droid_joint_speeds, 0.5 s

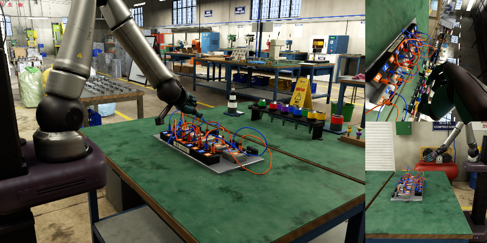R joints -24 24 -27 125 -54 -47 -31, 562 90 224, 83 -12 -55, 14 99 0, 9, tips 17 30 107, 18 64 107, 7 43 74, -10 40 66, -21 39 59. Torso joints 722. Base. Camera -87 -792 510, 53 80 -27, 84 -55 0

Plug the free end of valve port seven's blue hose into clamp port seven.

[0.05, -0.08, -0.04, 0.36, 0.04, -0.23, -0.31, 0.91, 0.000, 0.000, 0.000, 0.000, 0.000, 0.000, 0.000, 0.000, 0.000, 0.000, 0.000, 0.000, 0.000, 0.000, 0.000, 0.000, 0.000, 0.000, 0.000]
